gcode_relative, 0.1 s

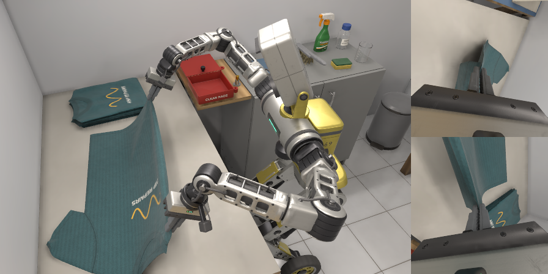R 533 -297 956, 51 0 -86, 86 -1 51, 4. L 536 328 956, 50 0 -86, 86 -1 50, 4. Base. Camera 540 829 1748, -15 -72 -68, -98 21 -1

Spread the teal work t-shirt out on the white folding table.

T1 G91 G1 X-8.6 Y-0.2 Z-9.2 A0.0 B0.0 C0.0 S5.1
T2 G91 G1 X-10.0 Y0.9 Z-10.0 A0.0 B0.0 C0.0 S5.9
